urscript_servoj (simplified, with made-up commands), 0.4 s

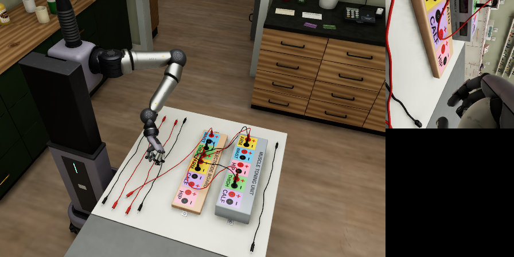R joints 86 47 -48 136 5 40 37, -149 -425 101, -66 15 -73, -25 -97 2, 10, tips 14 24 91, 15 55 92, 5 37 62, -8 34 55. Torso joints 826. Base. Camera -942 -895 1185, 68 25 -69, 35 -94 1
servoj([1.5056, 0.8196, -0.8463, 2.3695, 0.0917, 0.7003, 0.6538])
rq_move(224)
set_thumb([0.014, 0.024, 0.091])
set_index([0.015, 0.055, 0.092])
set_middle([0.005, 0.037, 0.062])
set_ring([-0.008, 0.034, 0.055])
set_torso([0.826])
set_base([0.000, 0.000, 0.0000])

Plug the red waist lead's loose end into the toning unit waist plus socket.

servoj([1.3059, 1.2850, -0.6422, 2.2268, 0.0245, 0.8601, 0.5368])
rq_move(223)
set_index([0.015, 0.055, 0.091])
